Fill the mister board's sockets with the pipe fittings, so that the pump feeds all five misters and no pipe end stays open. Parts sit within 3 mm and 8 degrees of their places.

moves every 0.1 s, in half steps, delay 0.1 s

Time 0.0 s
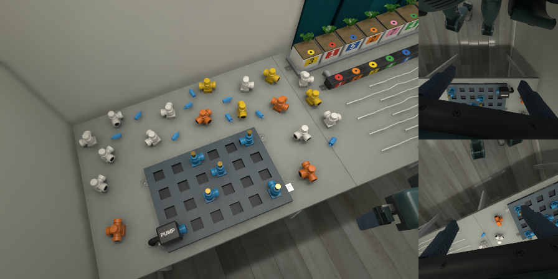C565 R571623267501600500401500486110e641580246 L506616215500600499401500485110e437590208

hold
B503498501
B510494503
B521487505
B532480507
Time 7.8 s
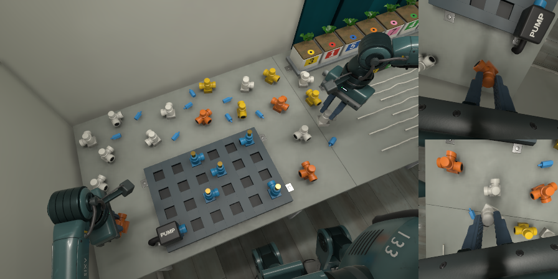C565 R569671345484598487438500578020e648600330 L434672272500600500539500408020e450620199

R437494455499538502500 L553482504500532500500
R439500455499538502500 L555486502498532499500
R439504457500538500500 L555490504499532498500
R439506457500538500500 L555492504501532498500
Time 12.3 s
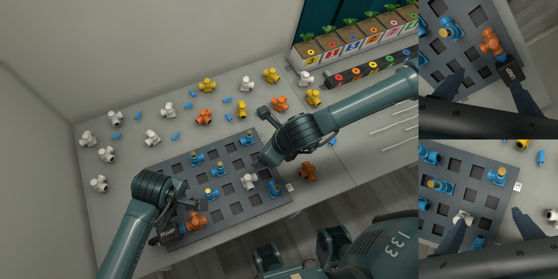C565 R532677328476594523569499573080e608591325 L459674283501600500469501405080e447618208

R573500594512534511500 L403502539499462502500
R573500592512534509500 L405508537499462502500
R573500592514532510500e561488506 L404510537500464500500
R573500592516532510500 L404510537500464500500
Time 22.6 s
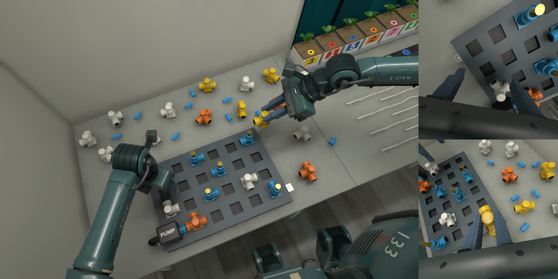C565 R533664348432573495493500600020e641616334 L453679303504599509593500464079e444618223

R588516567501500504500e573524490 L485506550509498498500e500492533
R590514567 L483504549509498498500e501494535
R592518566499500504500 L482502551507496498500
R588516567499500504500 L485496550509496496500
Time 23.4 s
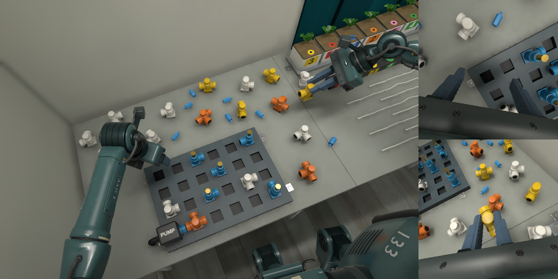C565 R569675374428569495493500600020e663628327 L449673317506598519595500468079e444616232

R543558534499500502500 L499474498
R519552515 L500482500
R503534503 L500490500
hold
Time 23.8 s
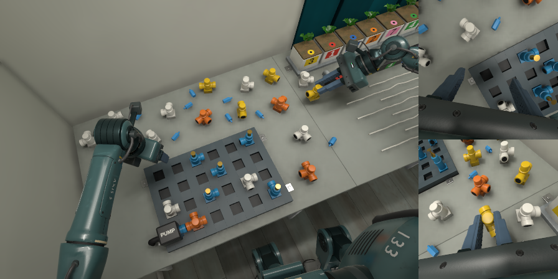C565 R574684377428569494492500600020e663634326 L449670317507598520595500468079e444615231

hold
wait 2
R500508500
R500514500
R500518500499500502500
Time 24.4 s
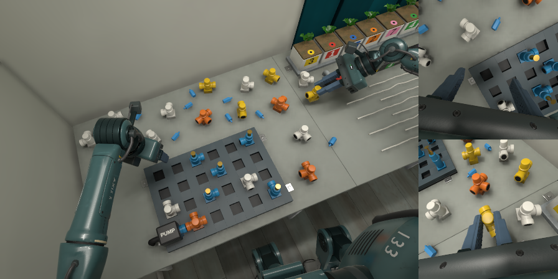C565 R574685377428569495493500600020e663634326 L449670317507598520595500468079e444615231

R500518500
R500520500
R500518500
R500512500
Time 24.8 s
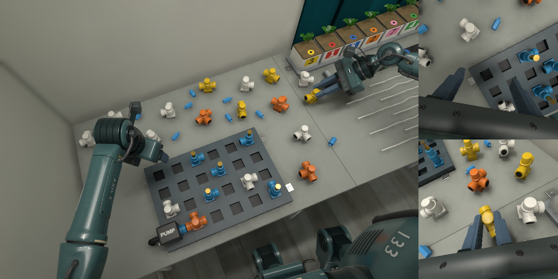C565 R574689378427568495493500600020e662637326 L449670317507598520595500468079e444615231

R500506500
hold
hold
R500504500501500498540
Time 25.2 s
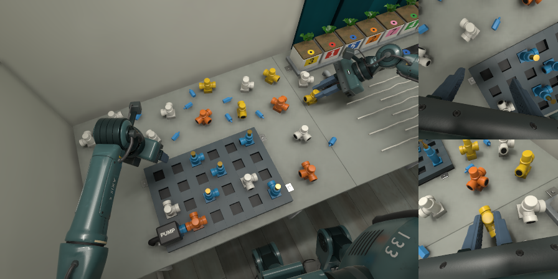C565 R574689378427568495493500600020e662637326 L449670317507598520595500468079e444615231

R500502500501500498540
R498492499500500500540
R501480498500500500540
R501464498500500500538
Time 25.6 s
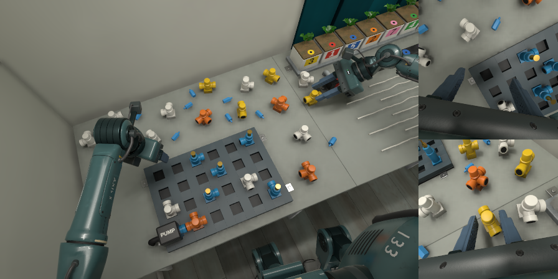C565 R573689377427569495493500600046e662636326 L449670317507598520595500468079e444615231

R500456500
R500466500
hold
hold
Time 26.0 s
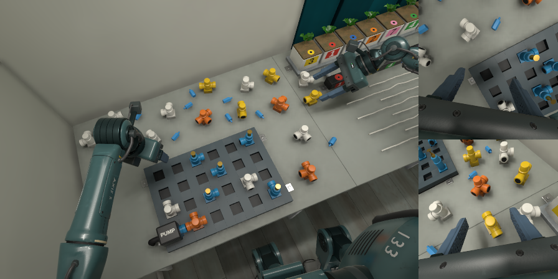C565 R574682377428569495493500600080e664633326 L449670317507598520595500468079e444615231

hold
R501488502502502492500e501474504
R501478502502506484500e498464508
R499486504501508480500e489464512
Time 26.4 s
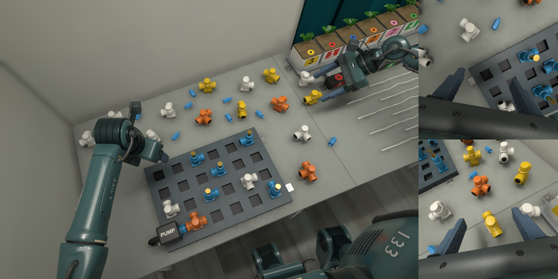C565 R574680378430571496494499600080e664629327 L449670317507598520595500468079e444615231

R498508501499506479500
R499512504500504485500
R499506502
hold
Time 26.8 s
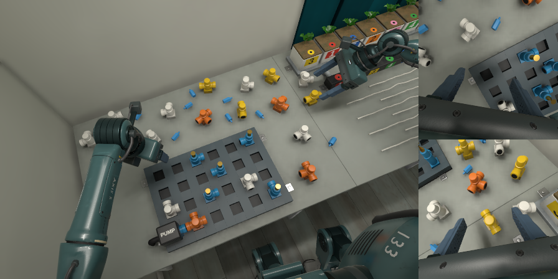C565 R574681378439579499498500600080e661626328 L449670317507598520595500468079e444615231

hold
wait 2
R501500498
R499502498
hold
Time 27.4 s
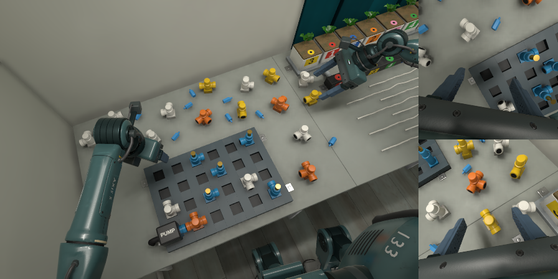C565 R574681378439579499498500600080e661626328 L449670317507598520595500468079e444615231

hold
hold
R498522499500500500460
R496542499500500500460
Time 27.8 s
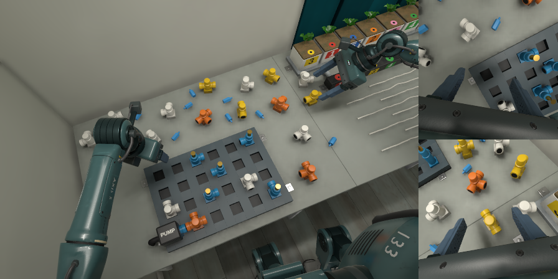C565 R573681378439579499498500600080e661627328 L449670317507598520595500468079e444615231

R499544498500500500460
R500530500500500500460
R500514500500500500460
R500506500500500500466
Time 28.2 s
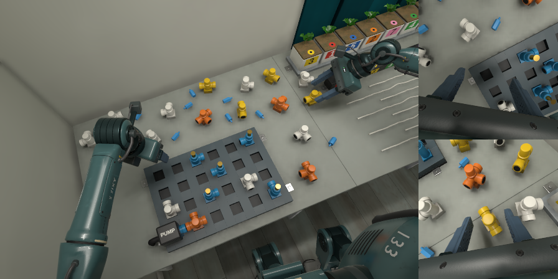C565 R573689378439579499498500600042e660630328 L449670317507598520595500468079e444615231

hold
hold
hold
hold
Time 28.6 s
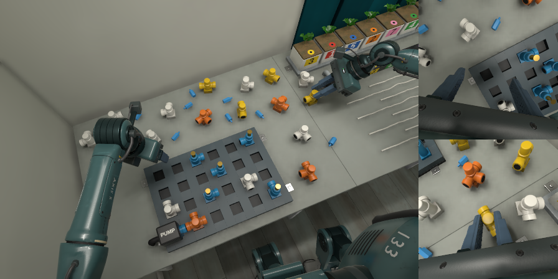C565 R573689378439579499498500600020e660630328 L449670317507598520595500468079e444615231

R499472498
R493442494500500500497
R475418483
R457416468
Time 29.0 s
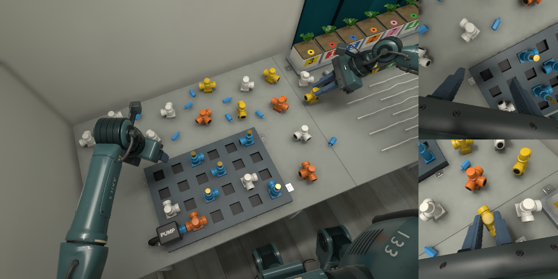C565 R571679376439579499498500600020e661625328 L449670317507598520595500468079e444615231

R436430452
R422448442
R413466436
R412476433e453470513
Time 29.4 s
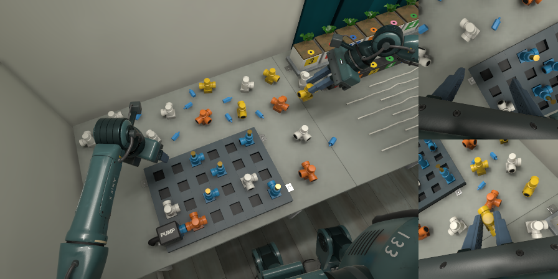C565 R556668365439579499498500600020e655619331 L449670317507598520595500468079e444615231

R412482433
R410482433499502502500
R410484433
R410482433
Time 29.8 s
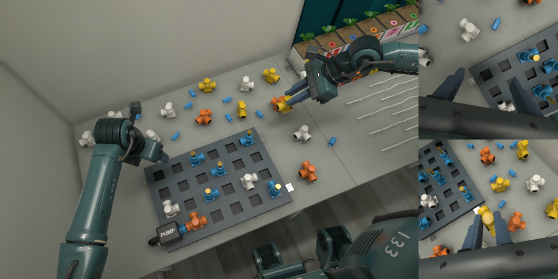C565 R539664353438579499499500600020e643613333 L449670317507598520595500468079e444615231

R410482433
R412482433
R412484433
R410484433500502500500e410474489
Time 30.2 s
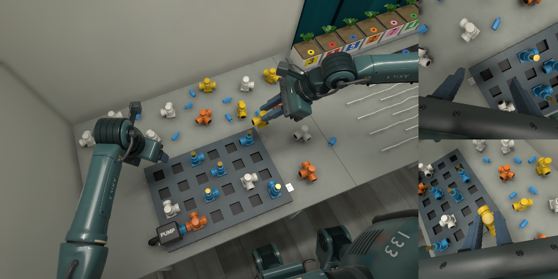C565 R519660337438579500499500600020e627609333 L449670317507598520595500468079e444615231

R410486433e409474482
R412488433e413478477
R412498433
R412508433
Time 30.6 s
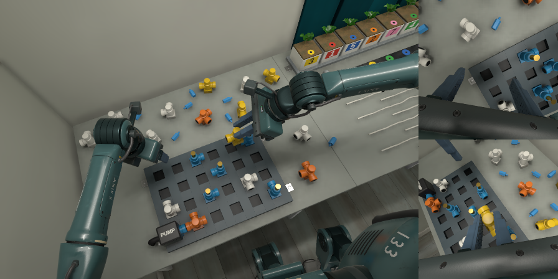C565 R502658325438579500500500600020e607605329 L449670317507598520595500468079e444615231

R415528438
R422548442
R441572456499502502500
R460588471
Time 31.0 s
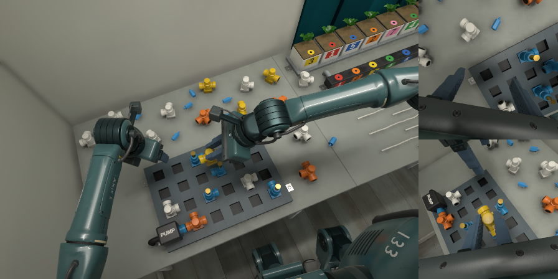C565 R484668312438579500500500600020e590610321 L449670317507598520595500468079e444615231

R479582486
R491564494500500500500
R500534500
hold
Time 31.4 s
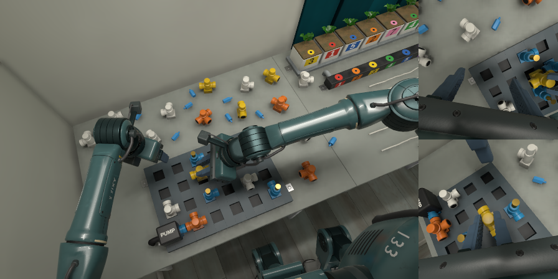C565 R481681309438579500500500600020e586618319 L449670317507598520595500468079e444615231

R501500502
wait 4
R499500502
hold
hold
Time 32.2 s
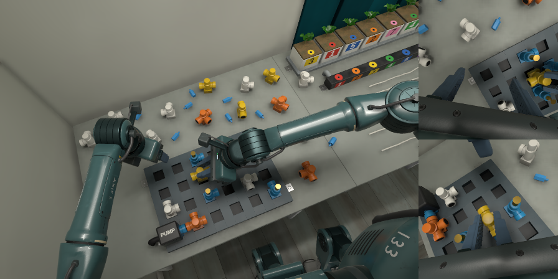C565 R481681310438579501501500600020e586618319 L449670317507598520595500468079e444615231

hold
R501506498
R501512496501500498500
R501518498
R500520500
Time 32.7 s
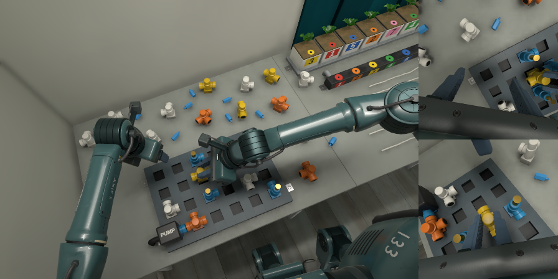C565 R481683309439579501501500600020e586619318 L449670317507598520595500468079e444615231

R500524500
R501524498
R500516500
R500506500
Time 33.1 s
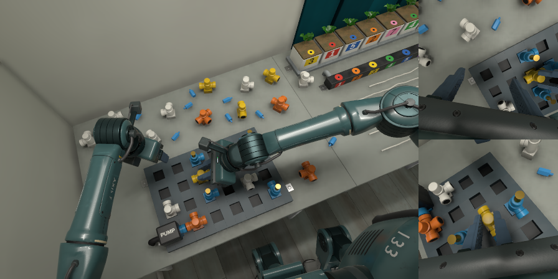C565 R481687309439579501501500600020e585621318 L449670317507598520595500468079e444615231

hold
hold
R500500500500500500540
R500498500500500500540
R500492500500500500540
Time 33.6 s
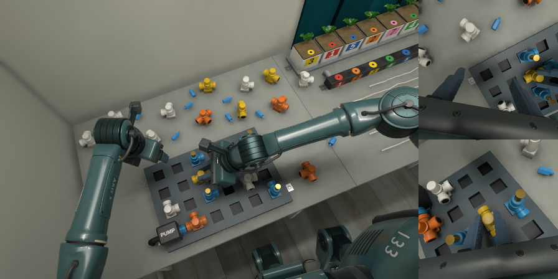C565 R481688309439579501501499600025e585621318 L449670317507598520595500468079e444615231

R500482500500500500540
R503462503500502500540
R507444512500504500532
R521436537499514498500
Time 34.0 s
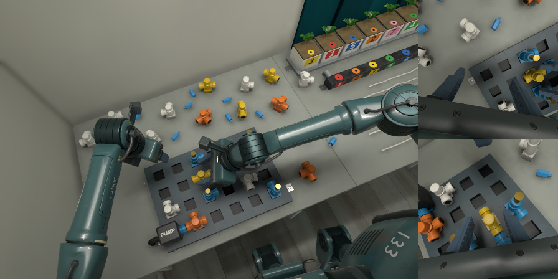C565 R482680310439579502502499600065e587617319 L449670317507598520595500468079e444615231

R539440564499524496500 L502504501
R552454584499528498500e549450525 L503520505502494501500
R559474592499530498500e547466525 L508536517504488499500
R561492599499530496500e550480523 L522532549509480498500
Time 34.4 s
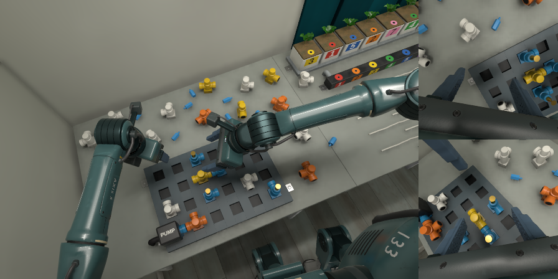C565 R490671324441580511518500598079e596608324 L449673318506598521596500471079e444616232

R563502599499530496500 L539516580511472497500
R563508599499530496500 L549506598511468499500
R563510599499532498500 L550504600513468499500
R561512597499530498500 L549504598515468500500e522496582
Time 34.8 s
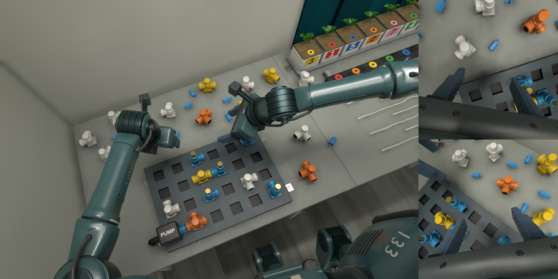C565 R504672347448582524542500591079e605606328 L458676337502596530600500493079e447616247

R563514597499530496500 L547502597515468500500e526496581
R563514597499530496500 L547502597512468501500e533498585
R563512597499532498500 L547504597512468501500e540502585
R561514597497532497500 L547504597514468502500e547502587
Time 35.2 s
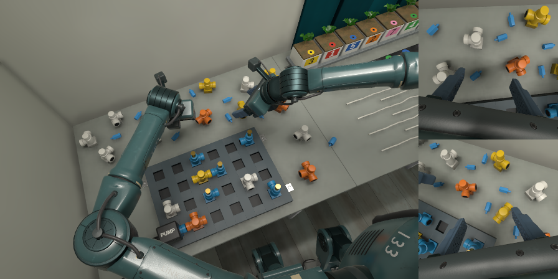C565 R516674364455583532558500581079e611608330 L467677354495593537599500513079e453616265

R561512597497530497500 L545502595514468504500e554502585
R562512595499530498500 L545502595514468504500e564504587
R564512595499530498500 L546504593512468503500
R564514595499530498500 L546508593511468505500
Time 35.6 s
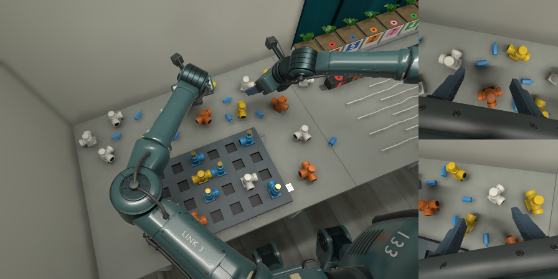C565 R531677387466585541577500564079e614611331 L477678377483589543592500538079e467617283

R559516590498528499500 L541508587511470505500
R546518568498520499500 L534512567507480504500
R531518545498510499500 L522514543503490503500
R515510522501504498500 L509508521
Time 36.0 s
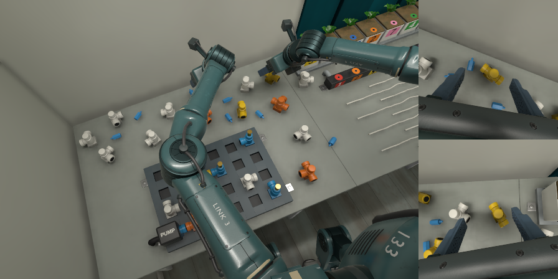C565 R541681402473586543585501553079e612617331 L484680392474586544586500552079e483620295

hold
hold
hold
hold
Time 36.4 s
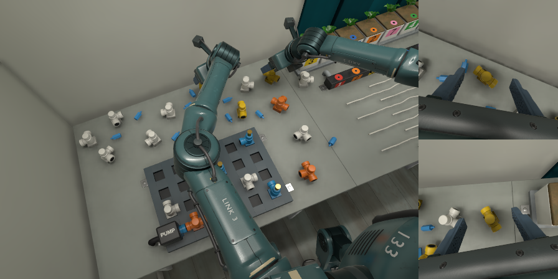C565 R542681403474586544585500552079e612618331 L485680392473586544586500552079e484620296

hold
R499522502500500500460 L495524505500498500460
R499544502500500500460 L492546508500498500460
R499548502500500500460 L494550507500500500460
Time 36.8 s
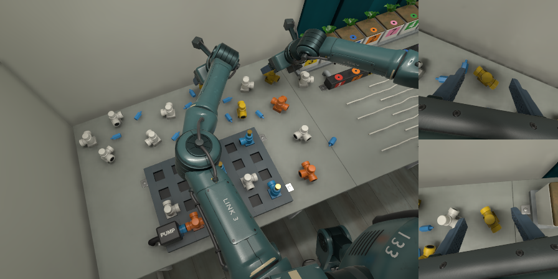C565 R541686403474586544585500552069e611620331 L484685393473586544585500552069e486623297

R499532502500500500460 L497532503500500500460
R500516500500500500460 L502514501500500500460
R500506500499500502467 L500506500500500500467
hold
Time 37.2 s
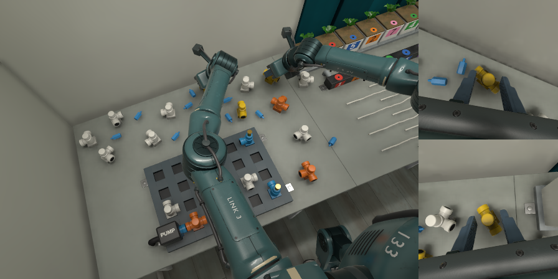C565 R541690403473586544585500552033e610623330 L484689394473586544585500552033e488626297

R500500500500500500500
hold
hold
R501476498 L501470498500502500500
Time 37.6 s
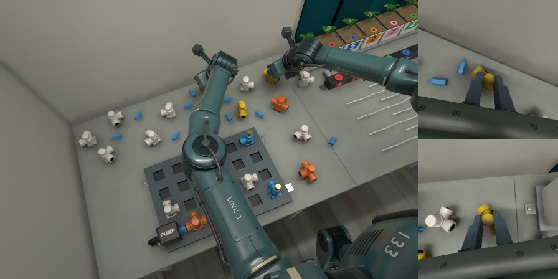C565 R541690403473586544585500552020e610623330 L484689394473586544585500552020e488626297

R497450495500496500497 L500442494500506500497
R486424482500486500500 L491418473500518500500
R473422462500476500500 L483420448500530500500
R459430444500472500500 L472436424500536500500
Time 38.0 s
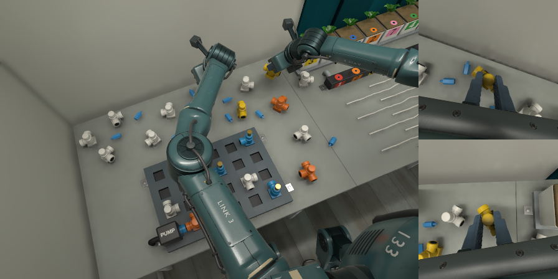C565 R538675398468586541579500562020e614615332 L481674386480586548592500539020e476618291

R448448429500470500500 L471460407500538500500
R442470421500468500500 L467482398500538500500
R439482416500468500500 L465494396500538500500e419492392
R438490413500468500500 L464500393500538500500e431496387
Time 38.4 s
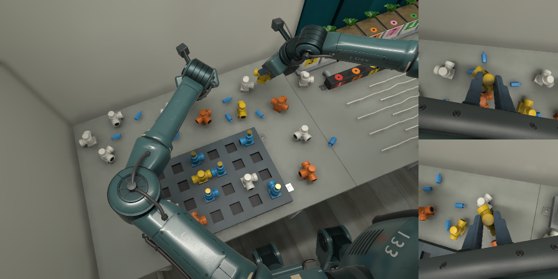C565 R526669381460586533563500578020e614610331 L475670365493585552599501513020e456614270

R436492413500468500500 L466500392500538500500
R436494413500468500500e473488491 L464502391498538499500
R438494413500468500500e471492490 L466502392498538499500
R440494414500468500500 L466502392500538500500
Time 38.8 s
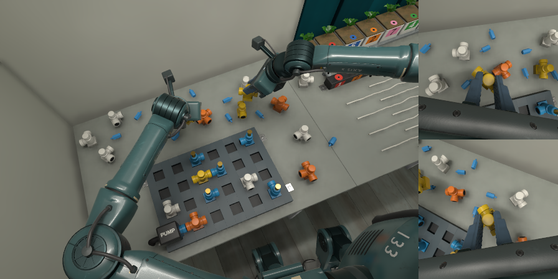C565 R514668365454586524546500589020e609608330 L469670346505585552599500490020e446615246

R440496414500468500500 L465500389500538500500
R438500411500468500500 L465502389498538499500
R438504411498468499500 L465502389498538499500
R440512414498470499500 L467504390498538499500
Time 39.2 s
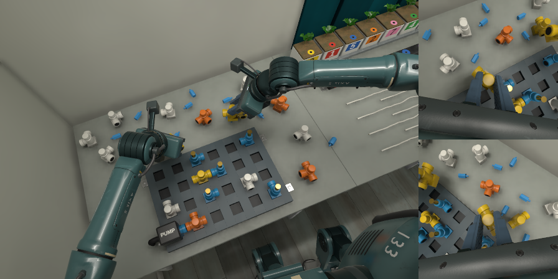C565 R501668347450586513524500597020e601609327 L462670323519585549593501464020e445617222

R443520419500470500500 L467510390498538499500
R448538424499470502500 L468526394498538499500
R459554437499472502500 L471540407501536498500
R475558462500480500500 L481552437500524500500
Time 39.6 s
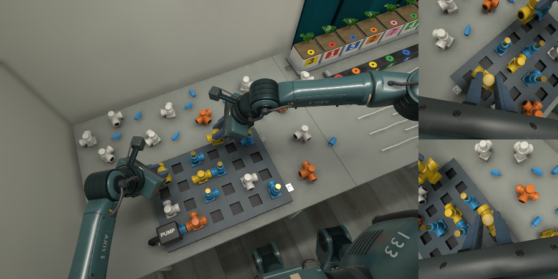C565 R491675332448586501503500600020e592616323 L456674302531585542580500441020e448618205

R490548485 L489552470500514500500
R498528499 L498534491
hold
R500500500
